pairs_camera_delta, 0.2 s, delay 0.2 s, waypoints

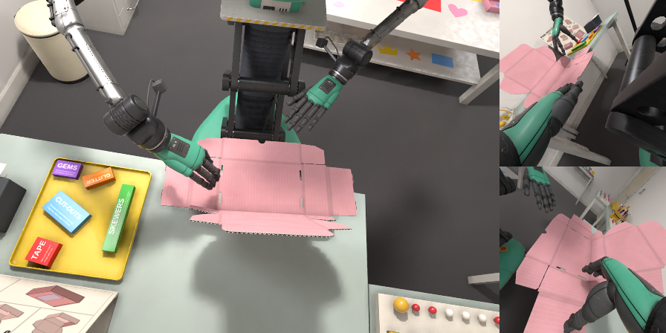R -138 4 741, -8 43 90, 97 26 -4, 96, tips 15 -12 123, 21 100 126, 4 104 125, -13 105 121, -28 103 103. L 172 -163 946, -23 54 81, 67 -52 53, 30, tips 55 -103 74, 26 -144 97, 5 -153 102, -18 -145 97, -40 -123 85. Base. Camera 1524, 10 -42 -90

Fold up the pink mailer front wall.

R: position x=+77 y=+34 z=+26 rotation rx=+1.4 ry=-4.4 rz=-5.8 thumb thumb_x=+0 thumb_y=+2 thumb_z=+0 index index_x=+0 index_y=+4 index_z=-2 middle middle_x=+1 middle_y=+0 middle_z=+0 ring ring_x=+0 ring_y=+1 ring_z=+0 little little_x=+0 little_y=+0 little_z=+0 | L: position x=+4 y=+35 z=+51 rotation rx=-2.9 ry=+0.7 rz=+7.3 grip=-1 thumb thumb_x=+0 thumb_y=+0 thumb_z=+0 index index_x=+0 index_y=+0 index_z=+0 middle middle_x=+0 middle_y=+0 middle_z=+0 ring ring_x=+0 ring_y=+0 ring_z=+0 | base forward=+0 left=+0 turn_left=+0.0
